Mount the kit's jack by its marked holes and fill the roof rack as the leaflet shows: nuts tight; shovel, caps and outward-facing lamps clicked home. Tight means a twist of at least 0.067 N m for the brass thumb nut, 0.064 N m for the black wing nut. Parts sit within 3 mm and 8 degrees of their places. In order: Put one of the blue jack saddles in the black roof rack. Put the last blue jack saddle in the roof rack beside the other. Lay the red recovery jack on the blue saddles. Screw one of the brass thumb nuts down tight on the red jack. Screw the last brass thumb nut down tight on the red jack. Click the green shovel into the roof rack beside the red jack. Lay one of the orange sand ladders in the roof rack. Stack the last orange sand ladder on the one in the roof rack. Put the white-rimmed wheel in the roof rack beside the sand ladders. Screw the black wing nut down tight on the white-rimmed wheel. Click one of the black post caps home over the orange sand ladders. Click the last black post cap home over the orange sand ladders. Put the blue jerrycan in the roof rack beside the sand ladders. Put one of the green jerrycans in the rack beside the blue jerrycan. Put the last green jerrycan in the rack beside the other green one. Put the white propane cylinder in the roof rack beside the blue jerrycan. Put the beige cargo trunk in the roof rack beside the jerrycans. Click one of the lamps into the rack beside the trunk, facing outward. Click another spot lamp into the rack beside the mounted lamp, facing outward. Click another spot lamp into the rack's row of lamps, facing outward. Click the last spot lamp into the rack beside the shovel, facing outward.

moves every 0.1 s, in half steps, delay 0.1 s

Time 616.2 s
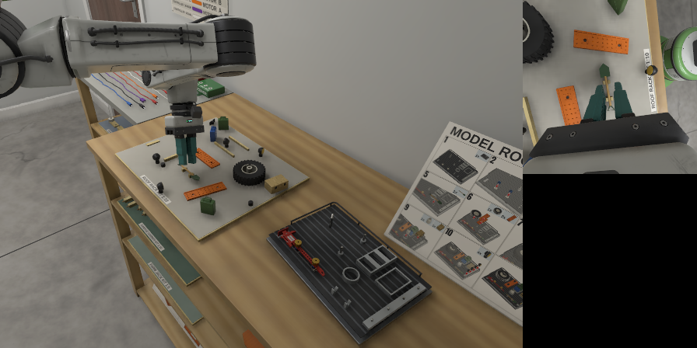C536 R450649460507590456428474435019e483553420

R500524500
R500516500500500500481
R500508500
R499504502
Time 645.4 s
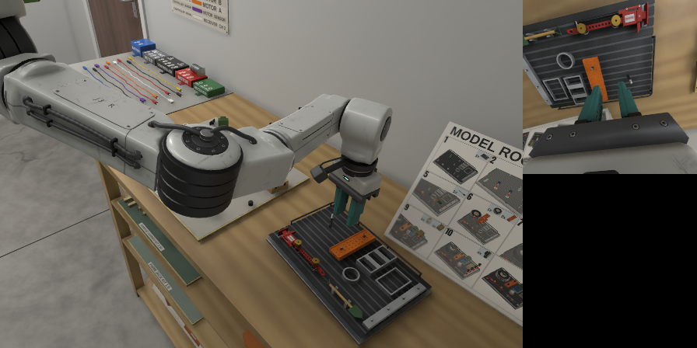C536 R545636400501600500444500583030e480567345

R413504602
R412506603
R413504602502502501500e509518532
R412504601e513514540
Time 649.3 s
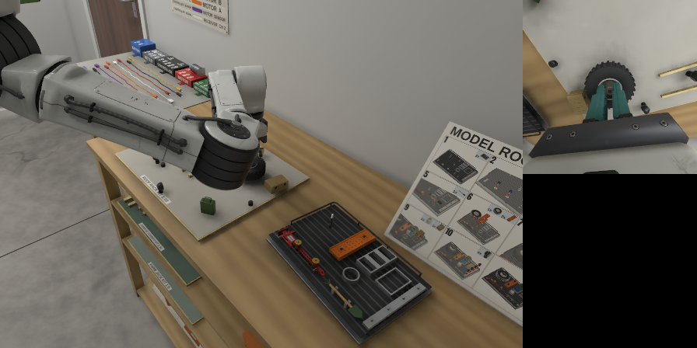C536 R493643459500600500446500584015e485580374

R537432458e508460464
R565452429e499466441
R585472410e491472428
R591486402500498500500e487480433
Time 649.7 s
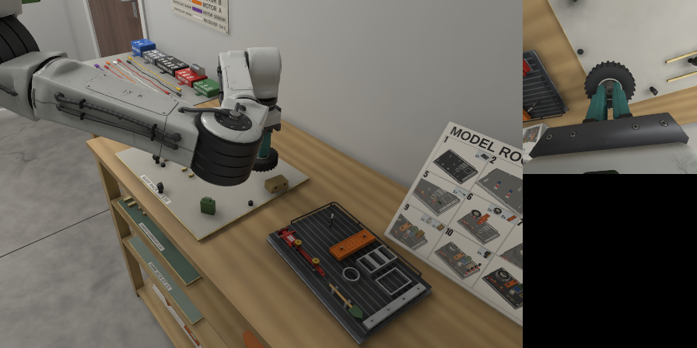C536 R503631449500600500447500585015e486572366

R594492399e485482436
R594492399500498500500e487482448
R596492400e487484457
R593496400498498499500e491486468
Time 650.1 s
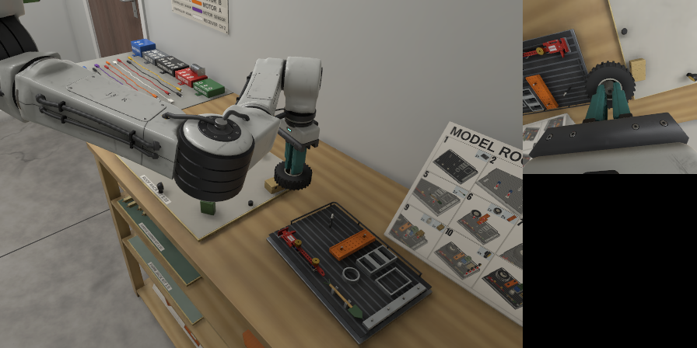C536 R523629428500600500445500584015e484568353

R590502403498498499500e491486474
R582508413e496490486
R554520441
R524528473
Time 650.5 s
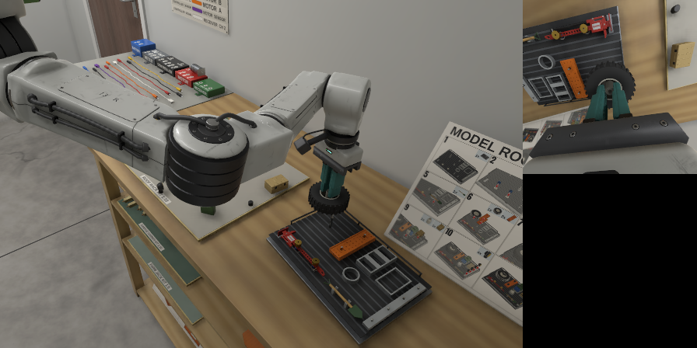C536 R541630409500600500445500583015e482565348

R505522494
hold
hold
hold
hold
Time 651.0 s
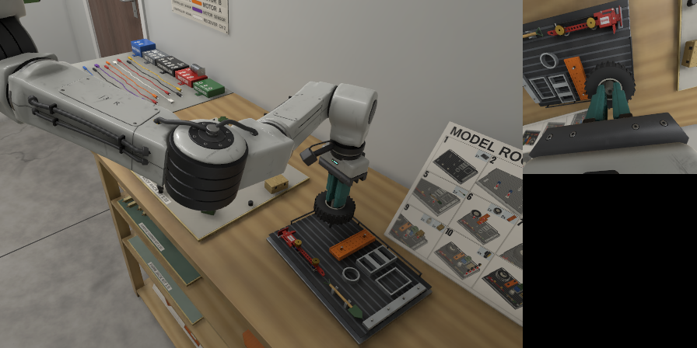C536 R543634408500600500445500583015e482567348

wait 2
R500500500
R500502500
R500504500
R500506500
R500506500
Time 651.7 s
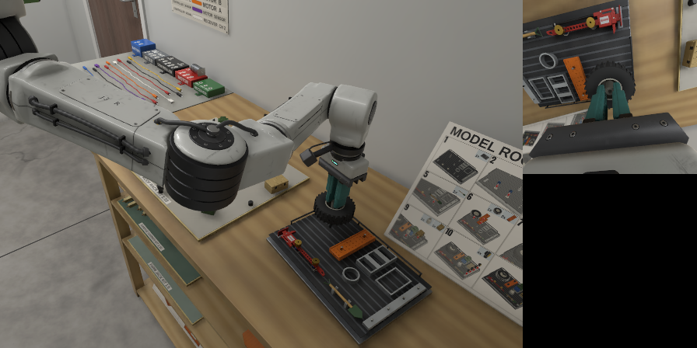C536 R543634408500600500445500583015e482568348

R500506500
R500506500
R497506500
R497508500
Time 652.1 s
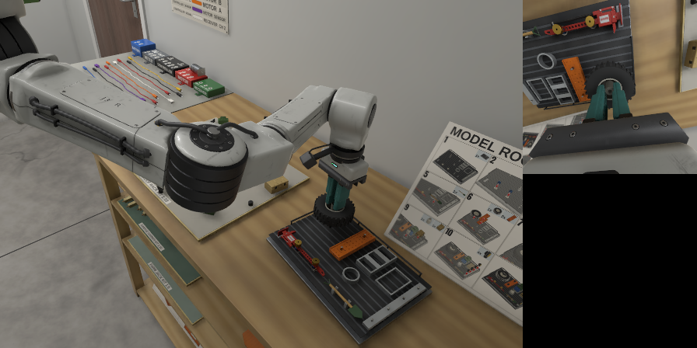C536 R543636408500600500445500583015e482568348

R500510500
R501510498
R500510500
R500510500
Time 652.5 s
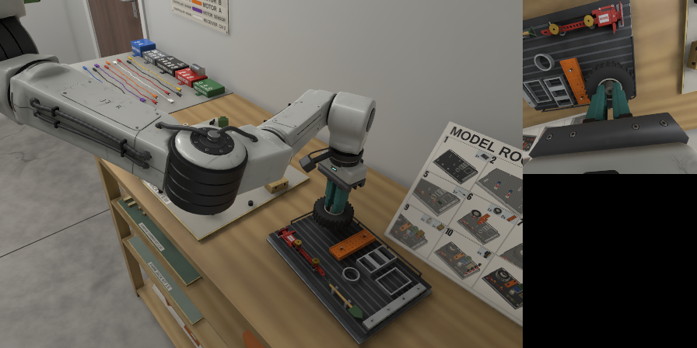C536 R543638408500600500445500583015e481570349

R500510500
R500508500
R500508500
R499510502
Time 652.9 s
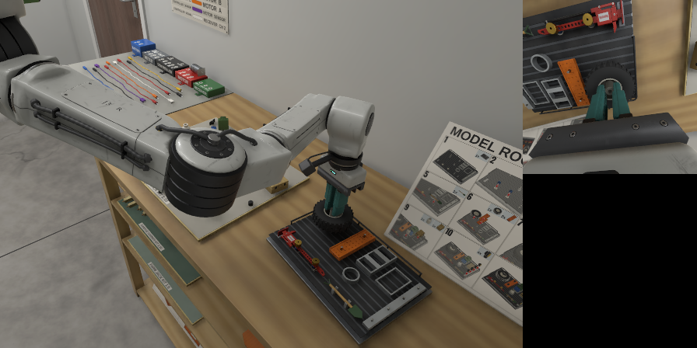C536 R543640408500600500445500583015e481571349

R499512502
R500510500
R500510500
R498510499
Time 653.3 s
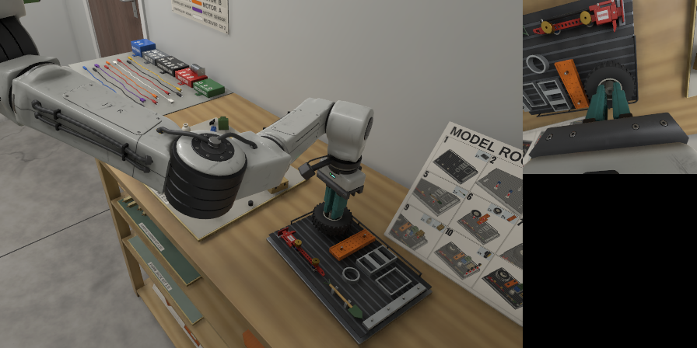C536 R543643408500600500445500583015e481572349

R498510499
R500510500
R500510500
R500508500
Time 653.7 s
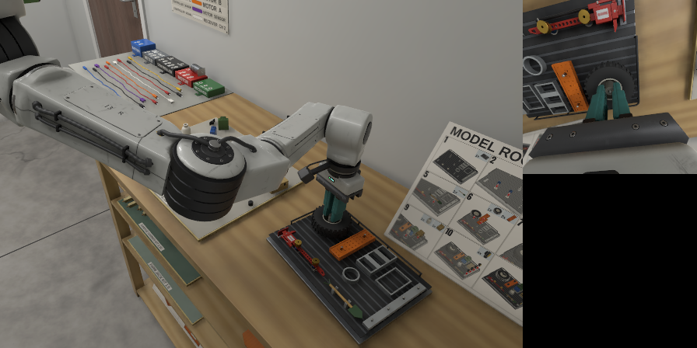C536 R543645408500600500445500583015e481574350

R500506500
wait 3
R500500500500500500510
R500500500500500500509
hold
hold
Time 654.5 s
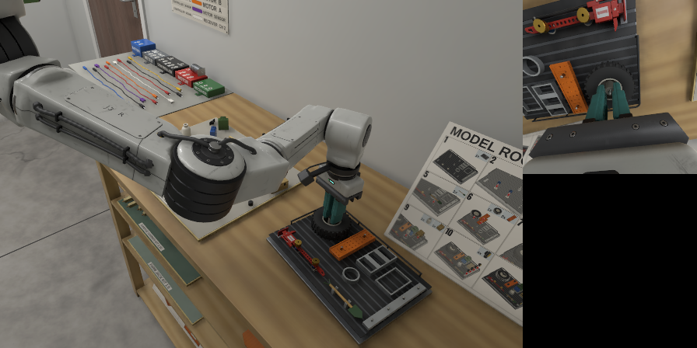C536 R543646408500600500444500583015e481575350

hold
hold
hold
hold
R499476502e502482494
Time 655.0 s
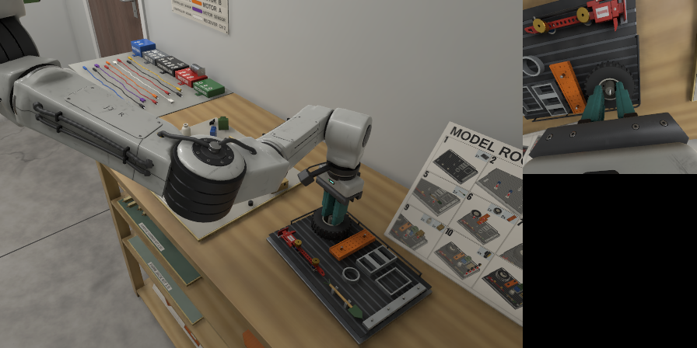C536 R543646408500600500444500583024e481575350

R492454509500498500500e505470491
R474444539500494500500e508470499
R452454573500490500500e511484515
R436472601500488500500e515494532
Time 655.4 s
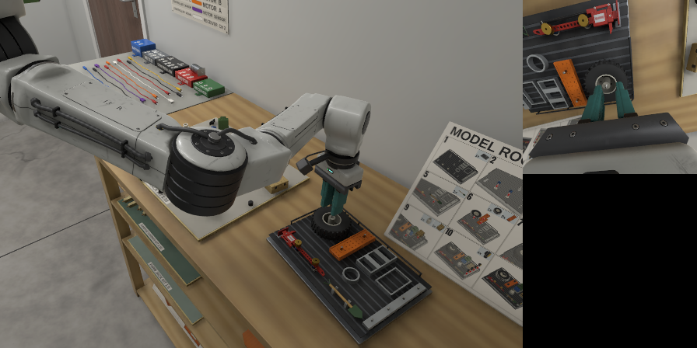C536 R541639411500600500443500582024e482570349

R427490614500486500500e517504547
R421502620500484500500e518510558
R420504621502484501500e517510566
R421504620502484501500e516510573
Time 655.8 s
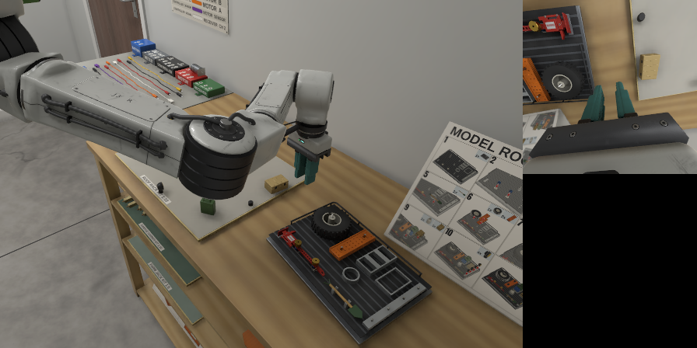C536 R526636434501600500435501576024e485570358

R421502620500484500500e515508585
R420502621500484500500e512510593
R420502621500484500500e508508600
R420504621502484501500e502506603
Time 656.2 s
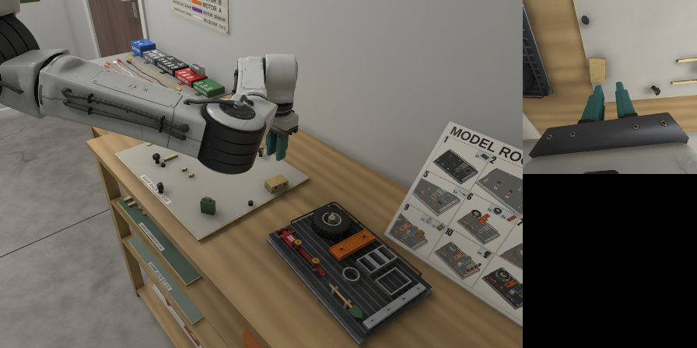C536 R509636459500600500427501568024e488572376

R420502621502484501500e497502609
R421502620500486500500e489502613
R423502621500486500500e481502616
R423502621501484498500e474498618
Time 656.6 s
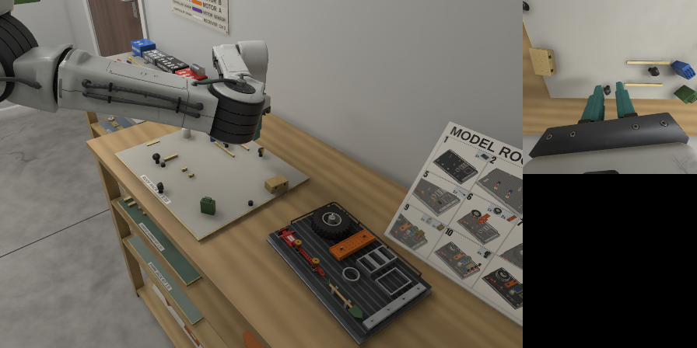C536 R491637484500600499419500559024e486573399

R420502621501484498500e464496617
R421500620502484501500e454494619
R421502620502484501500e444492618
R421504620501484498500e431492621
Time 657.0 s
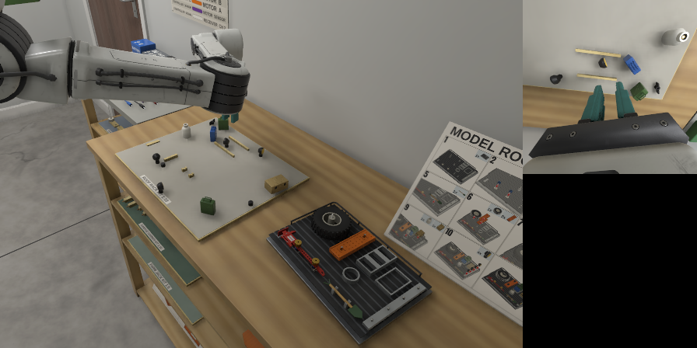C536 R474638509500600499413500550024e478572424

R425508615501486498500e421494614
R447516581501490498500e434500581
R474522541e462506541
R494516513503498500500
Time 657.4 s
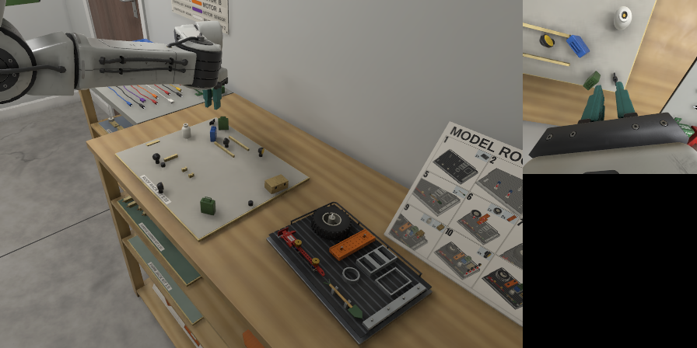C536 R459640531500600499409501541024e463571446

R499508504
R500500500
R500500500500500500500
R501498498
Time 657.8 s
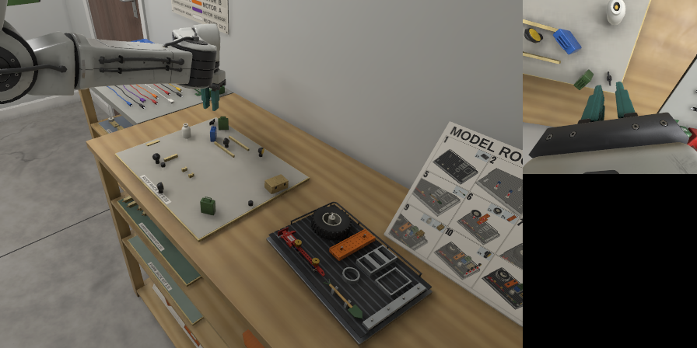C536 R458642533500600500408500540024e461572448

hold
hold
hold
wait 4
R500512500500504500500
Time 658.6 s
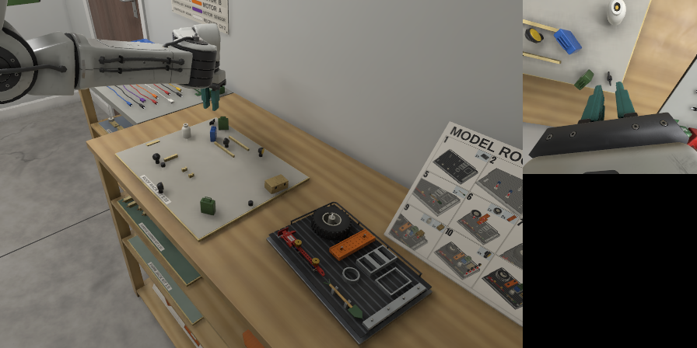C536 R458642533500600500408500540024e461572448

R500526500500508500500
R498544499
R500550500
R498548499
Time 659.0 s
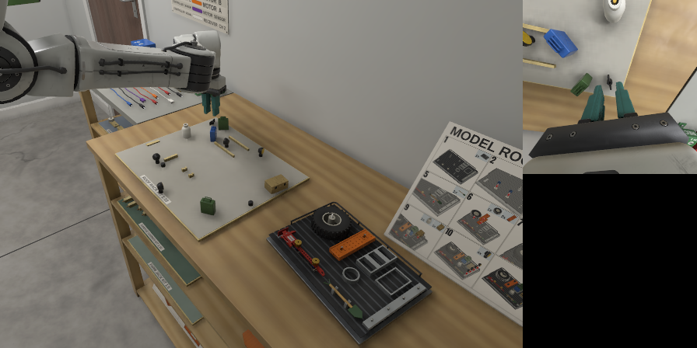C536 R458649533500600500410500543024e460575448

R500534500
R501524498500502500500
R500514500500502500482
R500508500
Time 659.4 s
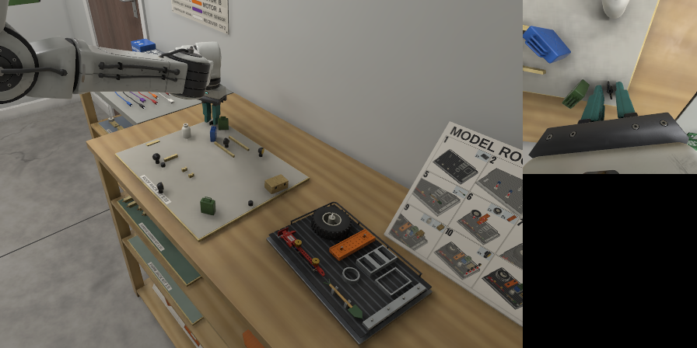C536 R458656533500600500410500544024e457579449

R500504500
hold
hold
hold
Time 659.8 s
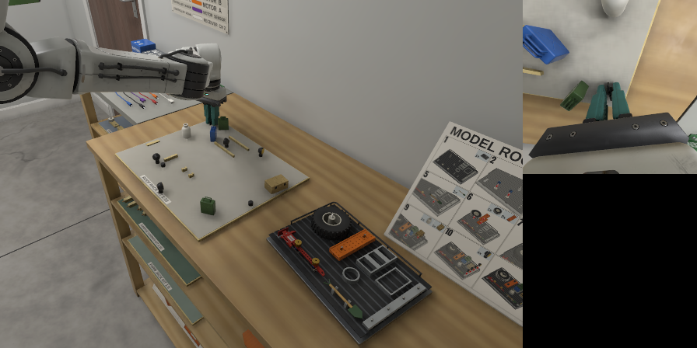C536 R458657533500600500410500544012e456579449

hold
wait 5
R498476499e510484498
R500450497e521472492
R504426495500498500500e528462490
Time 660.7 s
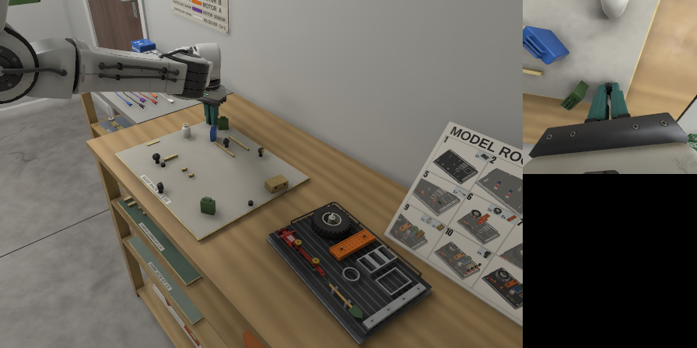C536 R458655533500600500410500544011e457578449

R512420484500496500500e538462478
R534432450500488500500e559472448
R558456410499480502500e576486410
R572478388499474502500e578496390
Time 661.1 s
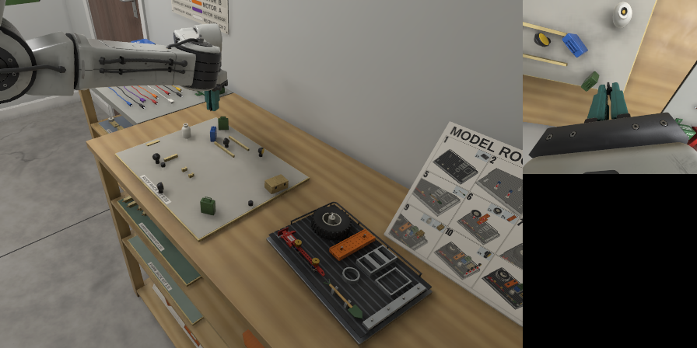C536 R461640529501600500408501540011e466571443

R576492380499472502500e569500382
R579498377499472502500e557500380
R580498376499472502500e547496379
R579498377499470502500e538492381
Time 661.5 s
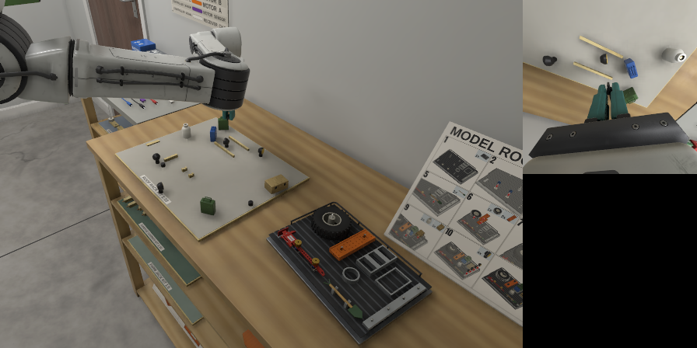C536 R477637505500600501402500522011e481571419

R577498379497470500500e528490386
R579498380498472499500e520490387
R579496380500472500500e513488389
R577496379500472500500e506486393
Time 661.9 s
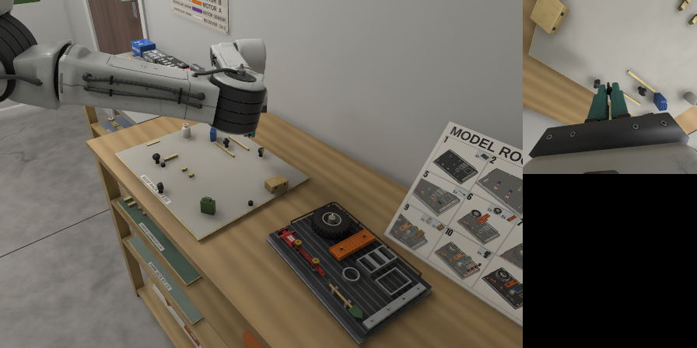C536 R494637480500600500400500501011e488569394

R577496379500472500500e499484395
R579496380500472500500e494484404
R579498380497472500500e490482414
R579498380497472500500e486486422
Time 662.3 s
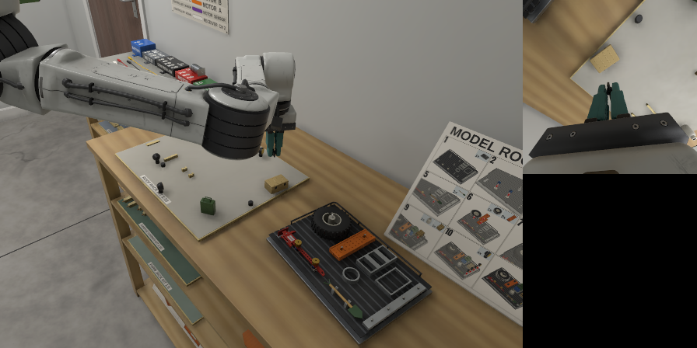C536 R511636455500600501402500480011e489566372

R579496380500472500500e484484425
R579494380500472500500e481484430
R576496380500472500500e484484443
R575504385500472500500e484490454
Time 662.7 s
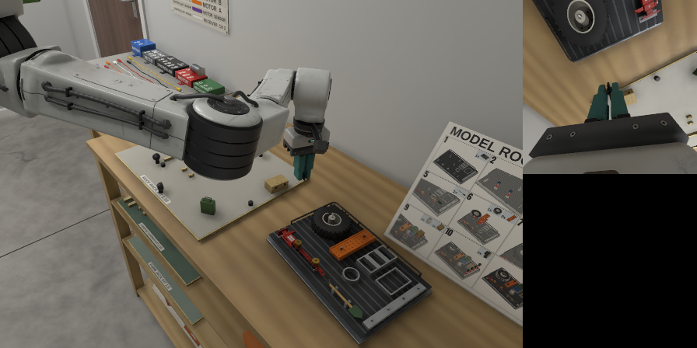C536 R528635430500600500408500460011e486563356

R570512393500474500500e488498468
R546524429498482499500
R521528467
R504520493
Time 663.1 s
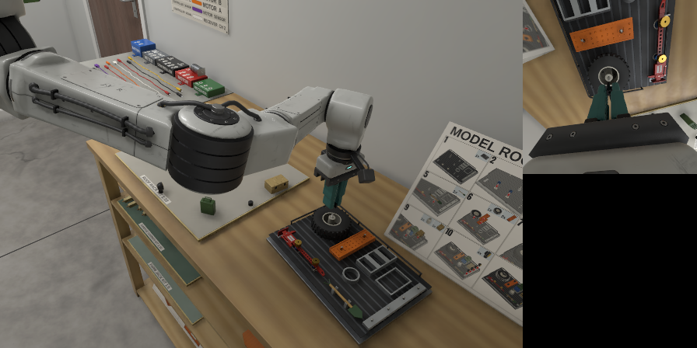C536 R542638409499600500416500445011e483562349

hold
hold
R499500502
hold
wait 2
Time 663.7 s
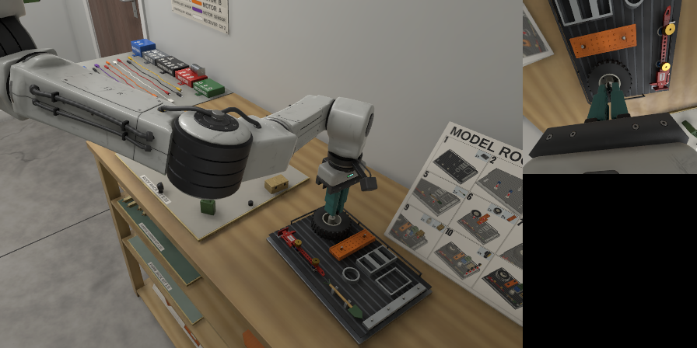C536 R543641408500600500417500445011e483564349

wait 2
R500500500
R500504500
R500506500
R500506500
R500504500
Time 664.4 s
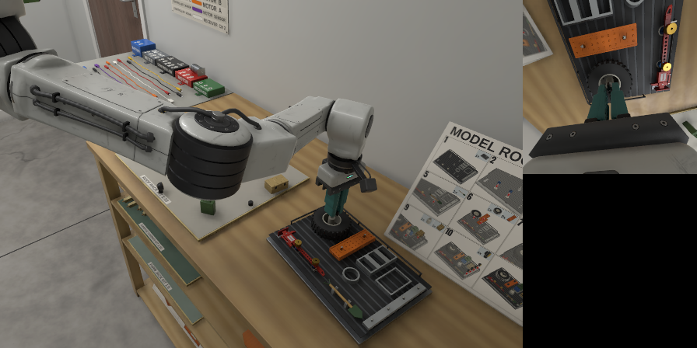C536 R543642408500600500417500445011e483564349

R500504500
R500504500
R500504500
R500506500
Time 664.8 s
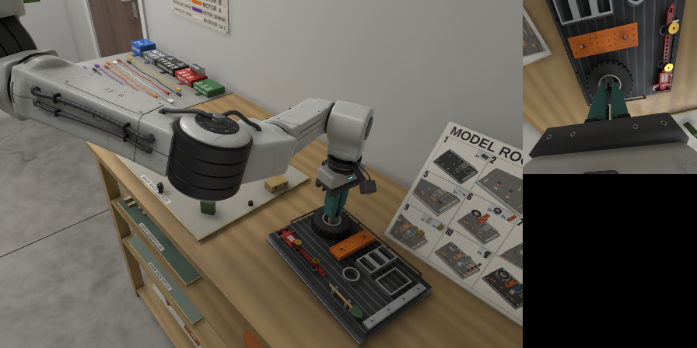C536 R543643408500600500417500445011e483565349

R500508500
R500508500
R500506500
hold
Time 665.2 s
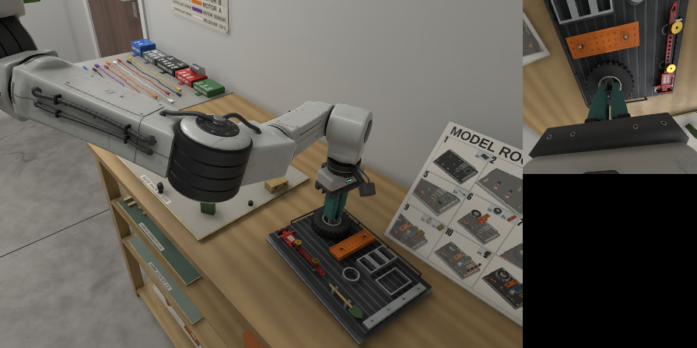C536 R543644408500600500417500445011e483566350

hold
R500500500500538500500
R500500500501578498500e500508500
R500500500501602498500
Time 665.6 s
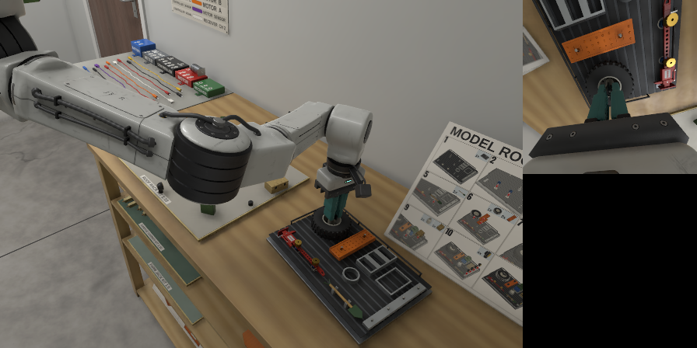C536 R543644408500600500408500461011e483567350

R500500500500612500500e497512500
R500500500500618500500
R500500500500618500500
R500500500500618500500e496516502
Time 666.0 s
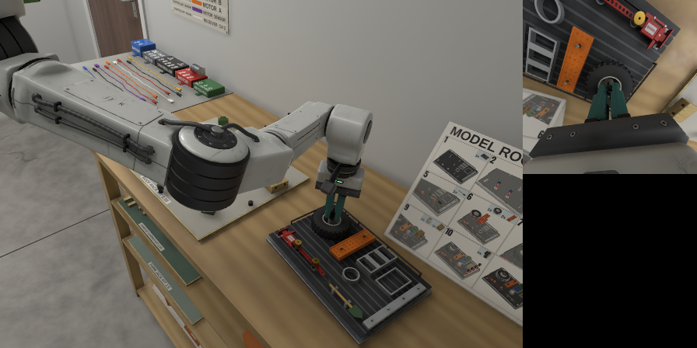C536 R543644408500600500408500540011e482569350

R500500500500618500500
R500500500500618500500e496518502
R500500500500620500500
R500500500500620500500e493520502
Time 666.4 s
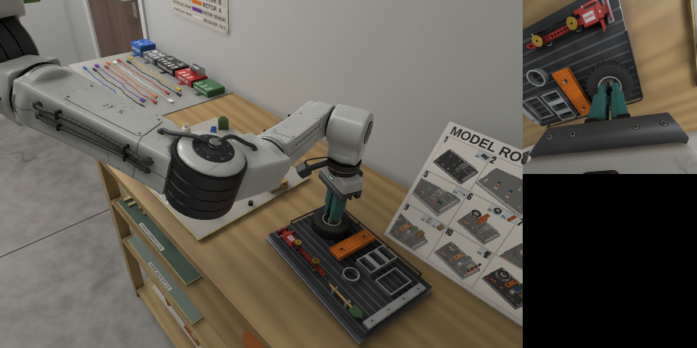C536 R543644408500600500470500595011e481573350

R500500500500618500500
R500500500498618499500e493522505
R500500500498618499500
R500500500500618500500e493524505
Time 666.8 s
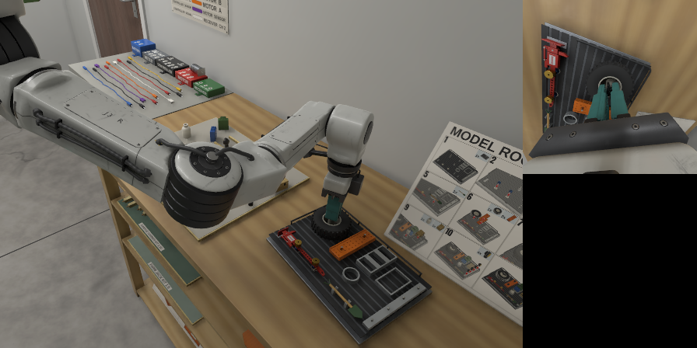C536 R543644408500600500553500585011e480578351

R500500500500620500500
R500500500500620500500e492524506
R499500502501614498529
R499500502498594499500
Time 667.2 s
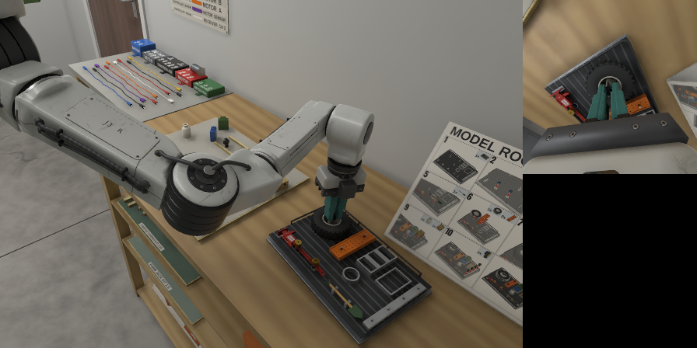C536 R543644408499600500599501514011e478583352

R499500502500570500500e495516506
R499500502500538500500
hold
R500500500
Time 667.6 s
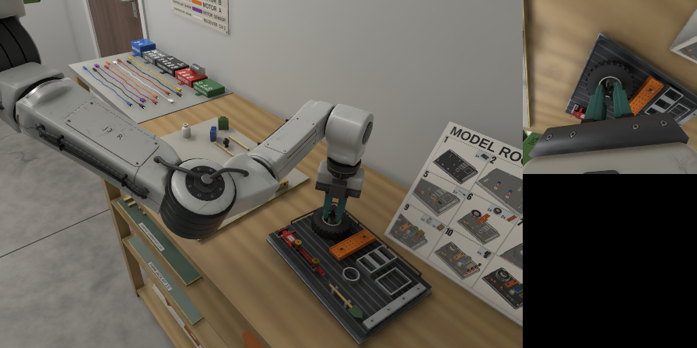C536 R543645408500600500596500472022e477587353

hold
hold
hold
hold
R500500500500462500500
